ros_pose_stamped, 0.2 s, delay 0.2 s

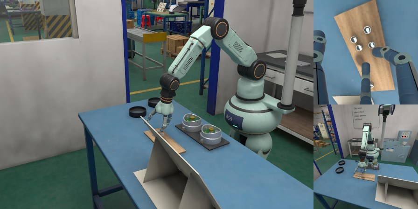R 560 -33 69, 11 -12 -99, -64 75 -17, 71, tips 0 -85 146, 19 11 147, -19 11 147. Base. Camera 1201 1089 749, -44 -81 -39, -88 48 0
pose: {position: {x: 0.5598, y: -0.0332, z: 0.0694}, orientation: {x: -0.345, y: 0.935, z: -0.077, w: 0.031}}
gripper: {position: 0.0708}
thumb: {thumb_x: 0.0000, thumb_y: -0.0855, thumb_z: 0.1462}
index: {index_x: 0.0194, index_y: 0.0114, index_z: 0.1468}
middle: {middle_x: -0.0191, middle_y: 0.0114, middle_z: 0.1471}
base: {forward: 0.0000, left: 0.0000, turn_left: 0.000}

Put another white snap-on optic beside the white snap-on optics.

pose: {position: {x: 0.5547, y: -0.0464, z: 0.0358}, orientation: {x: -0.344, y: 0.935, z: -0.077, w: 0.031}}
gripper: {position: 0.0726}
thumb: {thumb_x: 0.0000, thumb_y: -0.0884, thumb_z: 0.1452}
index: {index_x: 0.0195, index_y: 0.0114, index_z: 0.1468}
middle: {middle_x: -0.0192, middle_y: 0.0113, middle_z: 0.1471}
